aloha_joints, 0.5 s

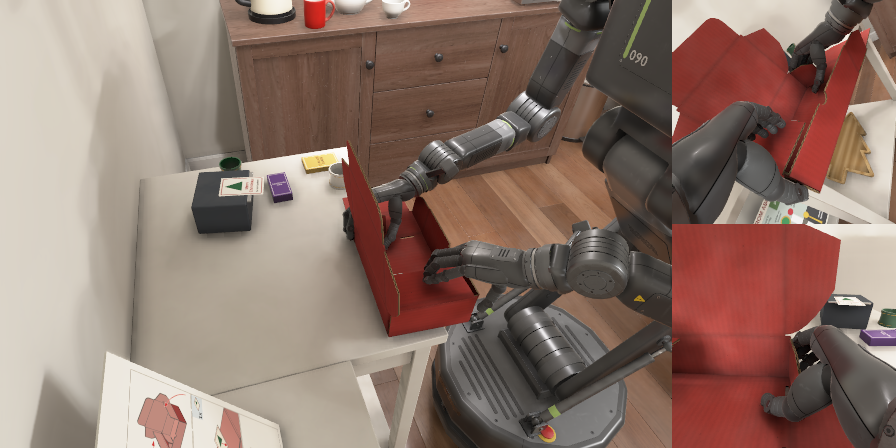R joints 0 12 -20 97 0 -23 54, 495 -88 804, 46 56 -69, 89 -30 35, 54, tips 21 14 124, 20 87 125, 4 80 125, -12 78 121, -27 80 109. L joints 9 38 -33 118 37 -44 -8, 405 105 848, 30 -17 -94, -61 72 -32, 84, tips 15 2 124, 21 -96 125, 4 -96 125, -12 -96 122, -27 -95 107. Torso joints 342. Base. Camera 736 518 1444, -20 -71 -68, -96 27 0
[0.151, 0.670, -0.579, 2.057, 0.652, -0.761, -0.148, 0.87, 0.015, 0.002, 0.124, 0.021, -0.096, 0.125, 0.004, -0.096, 0.125, -0.012, -0.096, 0.122, -0.027, -0.095, 0.107, 0.004, 0.202, -0.348, 1.690, 0.007, -0.401, 0.935, 0.56, 0.021, 0.014, 0.124, 0.020, 0.087, 0.125, 0.004, 0.080, 0.125, -0.012, 0.078, 0.121, -0.027, 0.080, 0.109, 0.342, 0.000, 0.000, 0.000]

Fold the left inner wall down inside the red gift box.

[0.439, 0.771, -0.748, 1.812, 1.387, -0.773, -0.790, 0.62, 0.016, -0.019, 0.125, 0.021, -0.086, 0.126, 0.004, -0.090, 0.125, -0.013, -0.092, 0.122, -0.027, -0.093, 0.107, 0.002, 0.200, -0.350, 1.679, 0.001, -0.393, 0.930, 0.59, 0.015, 0.011, 0.124, 0.021, 0.085, 0.126, 0.004, 0.080, 0.125, -0.012, 0.078, 0.121, -0.027, 0.080, 0.109, 0.342, 0.000, 0.000, 0.000]
